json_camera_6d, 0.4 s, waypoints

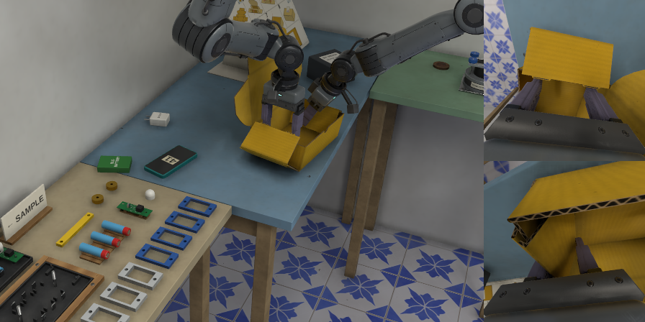R 189 -127 1813, -41 58 70, -54 46 -70, 40. L 100 -83 1633, -4 84 54, -84 -32 44, 76. Base. Camera 913, 4 -84 -54
{"right": {"position": [0.189, -0.127, 1.813], "rotation": [0.734, 0.668, -0.124, -0.541, 0.463, -0.702], "gripper": 0.040}, "left": {"position": [0.100, -0.083, 1.633], "rotation": [-0.547, 0.440, -0.713, -0.837, -0.323, 0.442], "gripper": 0.076}, "base": [0.000, 0.000, 0.000]}

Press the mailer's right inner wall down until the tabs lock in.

{"right": {"position": [0.189, -0.127, 1.813], "rotation": [0.735, 0.667, -0.124, -0.541, 0.466, -0.701], "gripper": 0.040}, "left": {"position": [0.096, -0.072, 1.634], "rotation": [-0.546, 0.441, -0.712, -0.837, -0.322, 0.443], "gripper": 0.076}, "base": [0.000, 0.000, 0.000]}
